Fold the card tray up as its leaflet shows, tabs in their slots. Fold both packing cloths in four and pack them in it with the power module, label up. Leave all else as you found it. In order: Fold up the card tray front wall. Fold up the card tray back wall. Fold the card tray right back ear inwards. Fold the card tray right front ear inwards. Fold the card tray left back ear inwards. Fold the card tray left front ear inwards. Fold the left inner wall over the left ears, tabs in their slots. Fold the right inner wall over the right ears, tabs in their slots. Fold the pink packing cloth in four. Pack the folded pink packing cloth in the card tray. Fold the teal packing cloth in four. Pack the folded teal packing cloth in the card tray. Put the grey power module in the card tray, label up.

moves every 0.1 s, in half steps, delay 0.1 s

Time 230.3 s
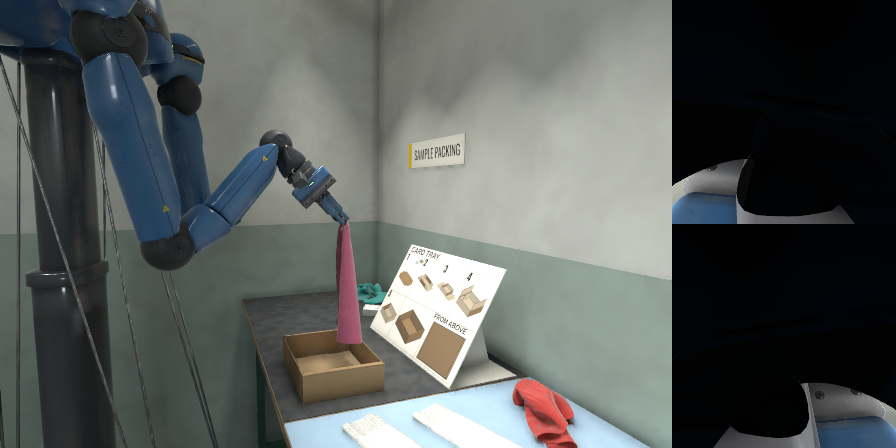C505 R507521482566575510574433512003e422528434 L503522505566574510427567488003e408529522

R514502496499480504500 L499502497500480506500
R513504498499482504500 L499504497500482506500
R511516499499490508500 L503516499498488508500
R506530500496496511500 L504530501496496511500
R506534502496500513500 L505534504496500513500
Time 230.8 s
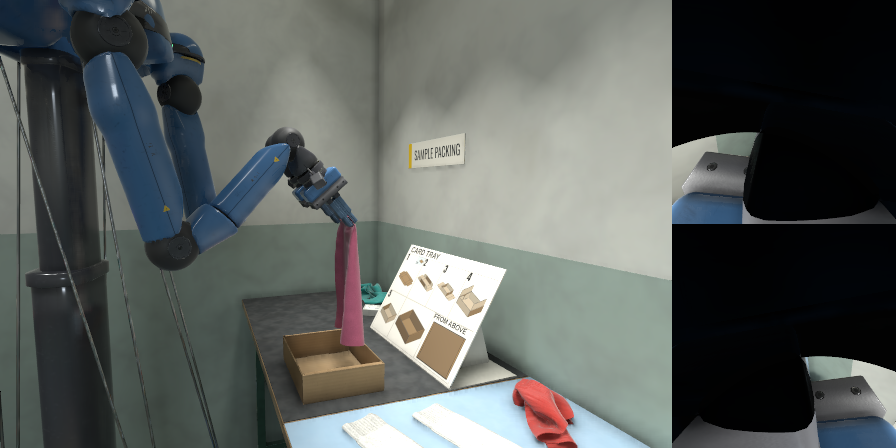C505 R510523481560578519574437523003e424527434 L503523504560578519426563477003e412528520

R505534504496500513500 L503534503496500513500
R503534503496500513500 L504534501496500513500
R504534501496500513500 L504534501496500513500
R506528500497500510500 L506528502497500510500
R508522501498500508500 L508522502498500508500
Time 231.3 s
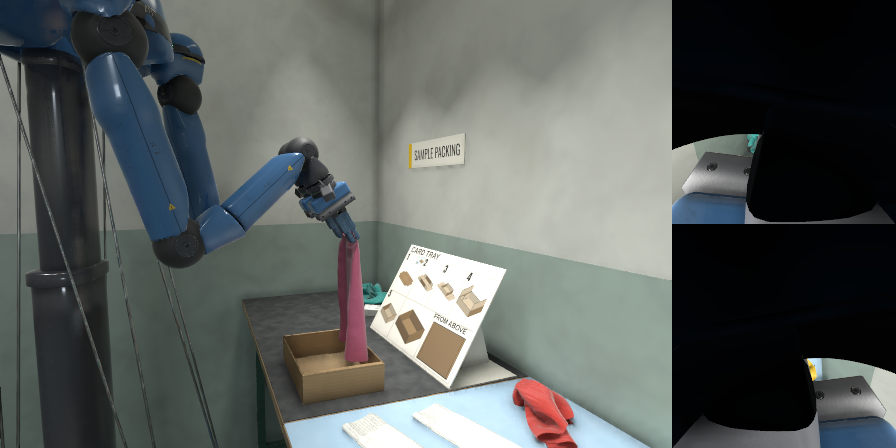C505 R512534482549586515582449526003e428526435 L505534505549586516418551474003e414527520

R510520503498500508500 L510520503498500508500
R510522503498500508500 L510520503498500508500
R510522503498500508500 L510522503498500508500
R510518503498500506500 L510520503498500506500
R506512502499500504500 L506514502499500504500
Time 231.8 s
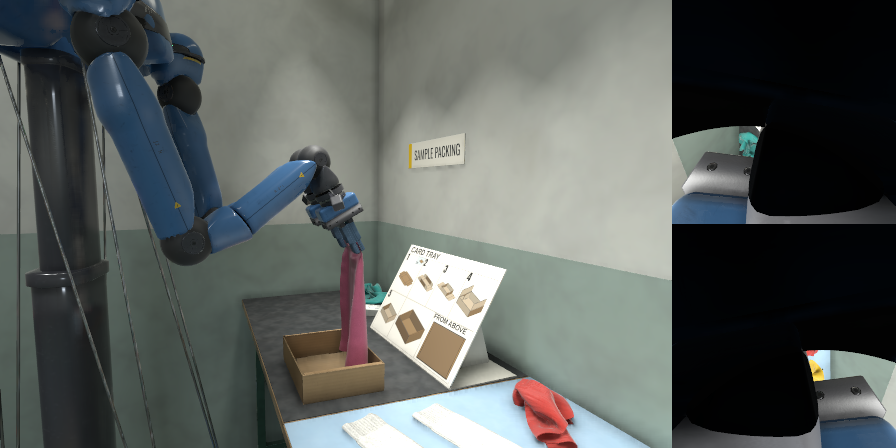C505 R515540483543589513585455527003e431525437 L508540506543589514415545473003e417527521

R500508500499500504500 L500508500499500504500
R498506499 L498504499
R496506499499500502500 L498506499499500502500
R489508496499500504500 L489508496499500504500
R479510493498500506500 L478508495499500504500
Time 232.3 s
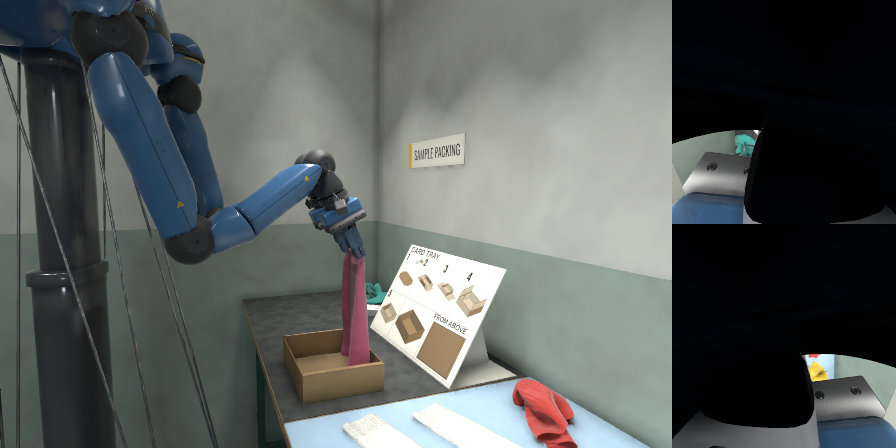C505 R515542483541590513586457527003e431525437 L508542506540591513414542473003e417527521

R475510492 L475510494499500504500
R473510491499500504500 L473510491498500506500
R468514490498500508500 L468514490498500508500
R462520488497500510500 L462520488498500508500
R467522491498500508500 L468522490498500508500
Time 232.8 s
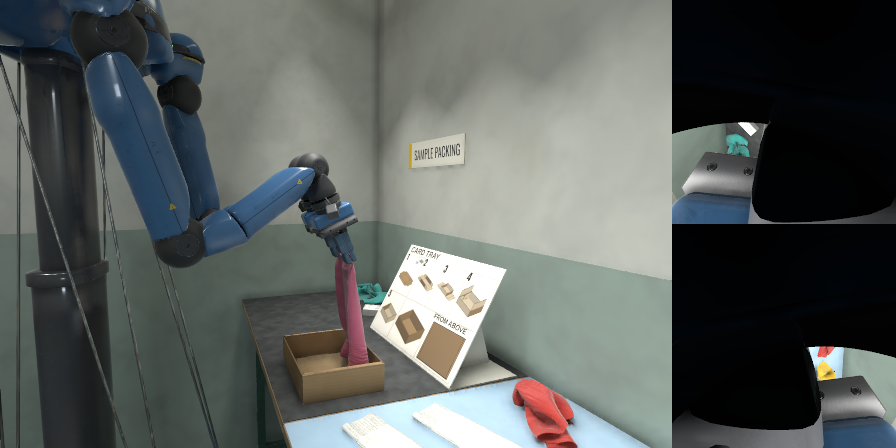C505 R508546481536593511588462528003e427526434 L501546504536593511412538472003e413528521

R475520494498500508500 L475520492498500508500
R479520493498500508500 L477520494498500508500
R479522493498500508500 L479522493498500508500
R477526493498500508500 L477526493498500508500
R475528492498500508500 L475528492498500508500
